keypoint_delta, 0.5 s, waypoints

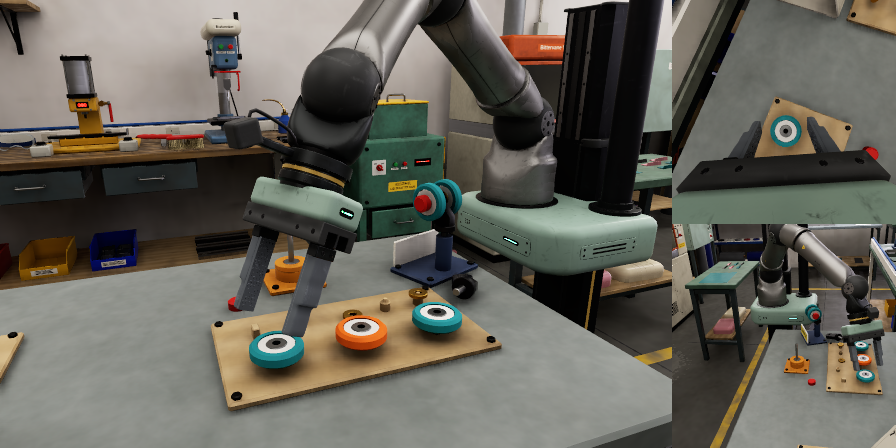R -67 212 419, -32 89 -32, -71 0 71, 65. Camera 285, -1 29 96, 100 2 0

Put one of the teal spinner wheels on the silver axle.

R502535504501501501501501501
